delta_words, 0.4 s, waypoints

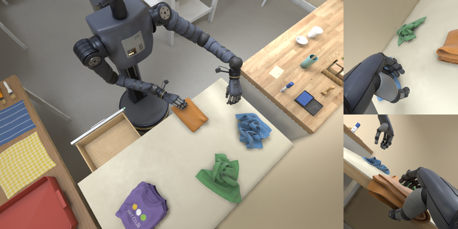R 92 1030 497, 67 61 -42, 52 -79 -32, 70, tips 15 4 125, 21 89 125, 4 89 125, -13 90 121, -27 92 108. L 372 912 486, 1 98 -18, -7 18 98, 34, tips 15 -23 124, 21 -71 126, 4 -71 125, -13 -72 122, -28 -74 109. Base. Camera 1839, 2 92 38, 100 -2 0

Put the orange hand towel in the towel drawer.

R right 7 near 5 cw 1 close 1t500500500i500500500m500500500r500500500l500499500 L right 0 close 1t500500500i500500500m500500500r500501500l500501500 B500500500
